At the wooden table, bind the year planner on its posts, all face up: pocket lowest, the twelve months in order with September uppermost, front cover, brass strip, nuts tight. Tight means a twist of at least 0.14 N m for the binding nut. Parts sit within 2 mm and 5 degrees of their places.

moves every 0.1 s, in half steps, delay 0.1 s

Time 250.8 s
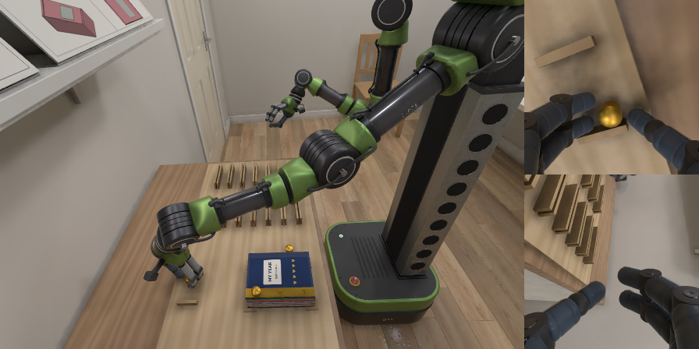C538 R499622500430521431485402485011t500486645i512514647m488514647e610623505 L437652347506600497411507544028t500523645i512477646m488478647e529579370

R502500501
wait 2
Lt500496500i500505500m500506500
hold
Lt500495500i500505500m500506500
Lt500496500i500505500m500506500
Lt500496500i500505500m500506499
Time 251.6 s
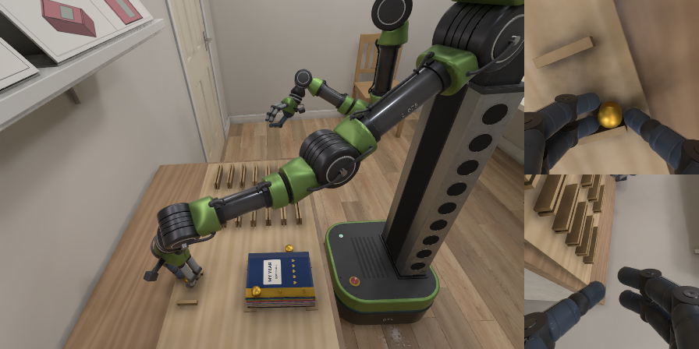C538 R499622500430521431485402485011t500486645i512514647m488514647e610623505 L436652347506600497411506544020t500519645i512482646m488483647e529579370

Lt500501500i500505500m500501499
Lt500501500i500505500
Li500505500
L504500502i500505500
Li500505500
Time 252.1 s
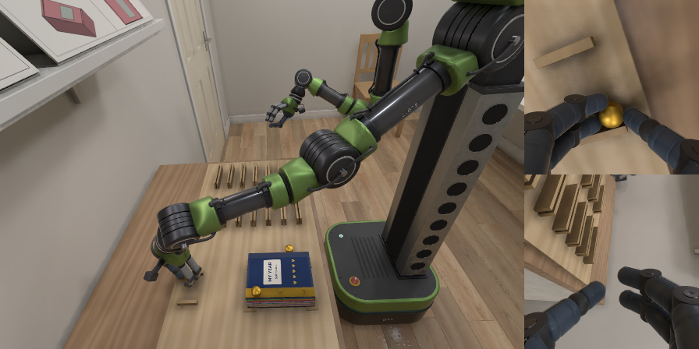C538 R499622500430521431485402485011t500486645i512514647m488514647e610623505 L436652347506600497410506544015t500519645i512489647m488484647e529579370

Lt500499500i500501500
Lt500496499i500503498m500503499
L504496502t500493497i500505497m500506498
L504490500t500492497i500507497m500507498
L505482498m500506498
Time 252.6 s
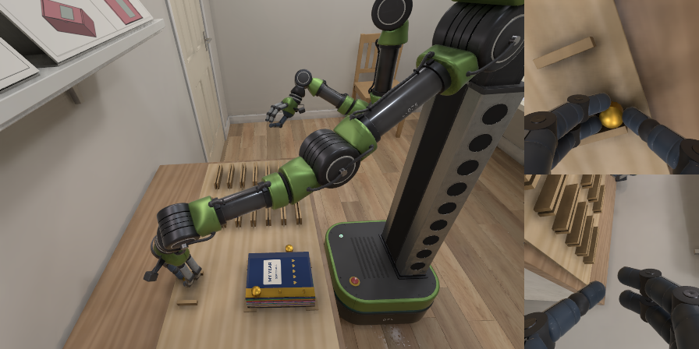C538 R499622500430521431485402485011t500486645i512514647m488514647e610623505 L437652347506600497411507544012t500517645i512491646m488485646e529579370

L504478497
L504480497
Li500505498
hold
hold
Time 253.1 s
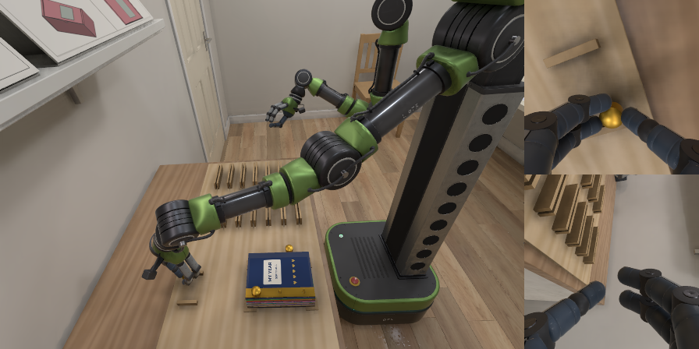C538 R499622500430521431485402485011t500486645i512514647m488514647e610623505 L437649346506600497411507544012t500517644i512491646m488485646e530580370

hold
R502498501 L502494501
R502490501e497492501 L502488501e494482499
R502480501e497480501 L502478501e494472499
R502466501e497466501 L502466501e496460500
R502456501e497456501 L504454502e496450500
